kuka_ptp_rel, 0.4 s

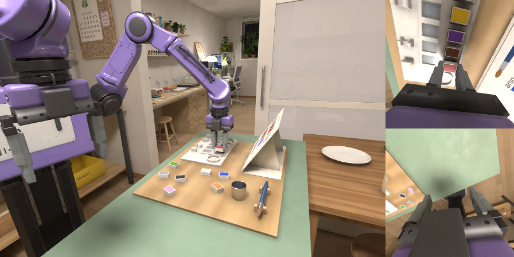R joints 135 12 62 81 104 103 -156, 489 -15 230, 0 0 -100, 0 -100 0, 94. L joints 153 17 -34 104 16 -51 -99, 412 508 52, 0 0 -100, 96 29 0, 31. Torso joints 674. Base. Camera 846 -93 371, -66 69 -31, 73 68 -5

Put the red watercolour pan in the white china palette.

L: PTP_REL {A1 -0.45, A2 0.17, A3 0.23, A4 -0.05, A5 -0.08, A6 0.48, A7 -0.06}
L: GRIP(24.2)
